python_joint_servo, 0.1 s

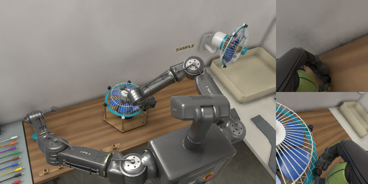R joints 109 1 -111 99 93 -102 157, 418 -17 156, 0 0 -100, 42 -91 0, 16, tips 16 29 124, 24 60 124, 6 61 123, -10 42 56, -22 41 51. L joints 79 52 -104 44 95 -33 11, 624 534 18, 0 0 -100, -97 -26 0, 15, tips 15 -31 124, 24 -63 125, 6 -59 126, -10 -41 66, -22 -39 60. Torso joints 401. Base. Camera -281 403 1222, 58 -31 -76, -41 -91 6
right.servo_j([1.910, 0.012, -1.937, 1.719, 1.620, -1.778, 2.748])
right.gripper.move(0.016)
right.move_thumb(0.016, 0.029, 0.124)
right.move_index(0.024, 0.060, 0.124)
right.move_middle(0.006, 0.061, 0.123)
right.move_ring(-0.010, 0.042, 0.056)
right.move_little(-0.022, 0.041, 0.051)
left.servo_j([1.383, 0.904, -1.819, 0.769, 1.660, -0.570, 0.184])
left.gripper.move(0.015)
left.move_thumb(0.015, -0.031, 0.124)
left.move_index(0.024, -0.063, 0.125)
left.move_middle(0.006, -0.059, 0.126)
left.move_ring(-0.010, -0.041, 0.066)
left.move_little(-0.022, -0.039, 0.060)
torso.move(0.401)
base.move(0.000, 0.000, 0.000)

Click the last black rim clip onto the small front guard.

right.servo_j([1.938, 0.028, -1.913, 1.733, 1.634, -1.796, 2.721])
right.gripper.move(0.024)
right.move_thumb(0.015, 0.027, 0.124)
right.move_index(0.024, 0.066, 0.125)
right.move_middle(0.006, 0.066, 0.125)
right.move_ring(-0.010, 0.040, 0.061)
right.move_little(-0.021, 0.039, 0.055)
left.servo_j([1.382, 0.904, -1.819, 0.769, 1.660, -0.570, 0.185])
left.gripper.move(0.007)
left.move_thumb(0.015, -0.036, 0.124)
left.move_index(0.024, -0.059, 0.125)
left.move_middle(0.006, -0.054, 0.125)
left.move_little(-0.021, -0.039, 0.060)
